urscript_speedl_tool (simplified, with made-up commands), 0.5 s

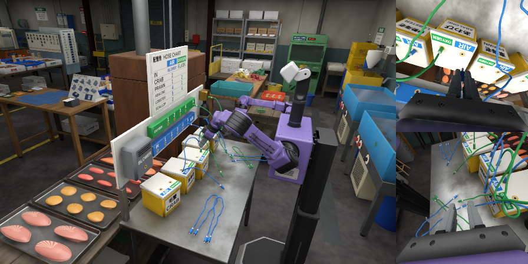R 307 702 1644, -35 64 -68, -89 -1 45, 28. L 41 677 1267, -45 87 20, -26 8 -96, 11. Base. Camera 929, 1 43 90, 100 -3 0

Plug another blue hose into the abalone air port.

right: speedl(in_tool([0.000, 0.000, 0.000, 0.00, 0.00, 0.00]), a=5)
right: rq_move(180)
left: speedl(in_tool([0.007, -0.010, 0.031, 0.00, -0.13, 0.11]), a=5)
left: rq_move(255)
set_base([0.000, 0.000, 0.000])
